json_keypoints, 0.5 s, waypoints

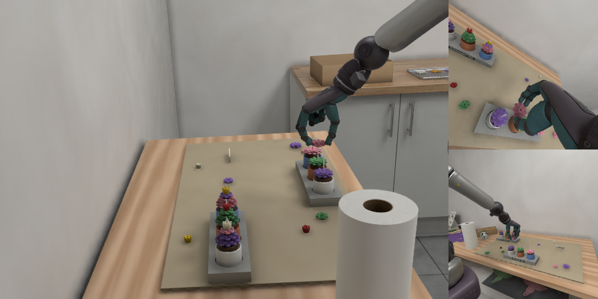R 487 14 157, 0 0 -100, 98 -18 0, 31, tips 15 23 124, 23 69 125, 6 69 125, -10 43 56, -22 42 51. Base. Camera 623 1150 575, 8 -93 -36, -100 -6 -5
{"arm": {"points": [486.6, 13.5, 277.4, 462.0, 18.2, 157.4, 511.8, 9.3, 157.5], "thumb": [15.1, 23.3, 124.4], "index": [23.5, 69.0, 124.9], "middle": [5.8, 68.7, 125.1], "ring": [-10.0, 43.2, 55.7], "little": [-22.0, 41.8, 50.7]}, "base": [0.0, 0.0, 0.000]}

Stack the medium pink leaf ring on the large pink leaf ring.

{"arm": {"points": [485.8, -116.5, 268.1, 468.9, -111.3, 148.1, 503.0, -121.8, 148.1], "thumb": [15.4, 33.8, 122.2], "index": [23.2, 65.4, 124.2], "middle": [6.1, 62.7, 123.2], "ring": [-10.3, 42.6, 56.0], "little": [-21.5, 41.9, 51.0]}, "base": [-0.2, 0.0, 0.000]}
